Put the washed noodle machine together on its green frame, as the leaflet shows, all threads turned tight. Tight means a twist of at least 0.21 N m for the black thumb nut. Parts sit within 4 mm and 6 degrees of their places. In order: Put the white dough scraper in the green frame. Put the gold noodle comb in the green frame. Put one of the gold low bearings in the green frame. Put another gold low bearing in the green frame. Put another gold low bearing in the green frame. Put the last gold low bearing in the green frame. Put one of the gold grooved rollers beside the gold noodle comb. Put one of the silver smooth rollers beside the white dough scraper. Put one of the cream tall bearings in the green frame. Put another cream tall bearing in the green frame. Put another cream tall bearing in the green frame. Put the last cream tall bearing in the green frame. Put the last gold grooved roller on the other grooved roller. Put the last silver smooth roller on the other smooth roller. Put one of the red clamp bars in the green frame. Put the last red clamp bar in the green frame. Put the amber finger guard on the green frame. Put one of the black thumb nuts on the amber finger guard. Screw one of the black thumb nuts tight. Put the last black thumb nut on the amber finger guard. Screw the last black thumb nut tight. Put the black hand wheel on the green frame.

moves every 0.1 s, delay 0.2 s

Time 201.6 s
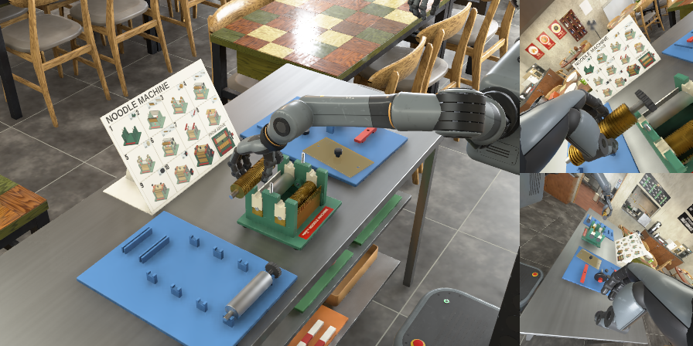C536 R638708745500600500417500444031t517523623i526570625m506570625r485570621e731674719 L503736569500600500583500444033t516478623i526429624m506428625r485428621e601663518

L540493534e517484506
L538498533500499500500e512494499
L530513526e501502497
L521529517e491505501
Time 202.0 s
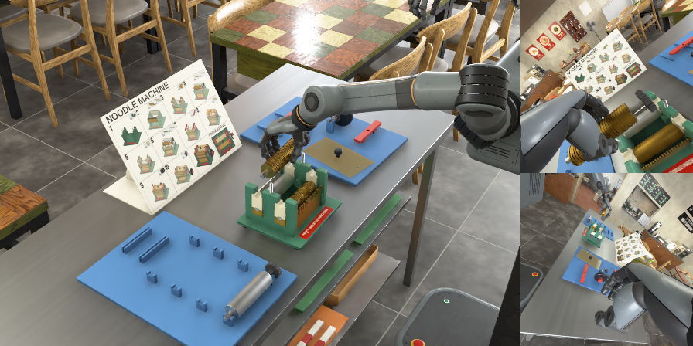C536 R638708746500600500417500444031t517523623i526570625m506570625r485570621e731674719 L521733584499600500583501444033t516478623i526429624m506428625r485428621e610654521

L511536509501500499500
L504532503
L501526500
L502520500
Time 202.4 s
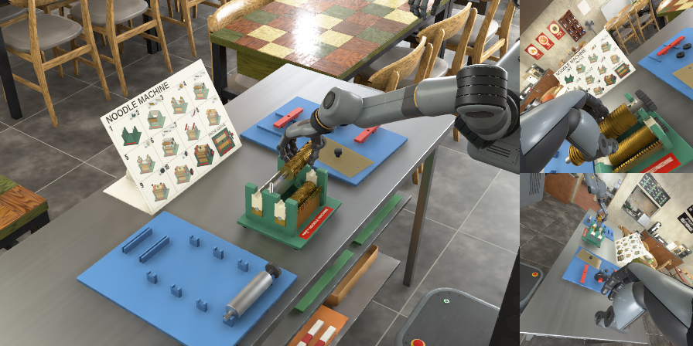C536 R638708746500600500417500444031t517523623i526570625m506570625r485570621e731674719 L531743593499600500584500445033t516478623i526429624m506428625r485428621e608655521

L502510500e493505500
Le498499502
hold
hold
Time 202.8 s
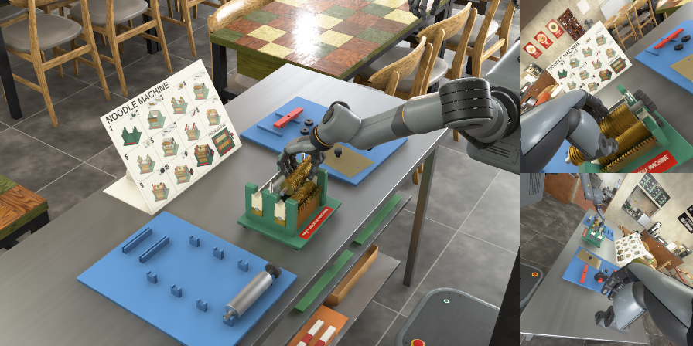C536 R638708745500600500417500444031t517523623i526570625m506570625r485570621e731674719 L531753593500600500584500445033t516478623i526429624m506428625r485428621e602660519

hold
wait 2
L501497499
hold
hold
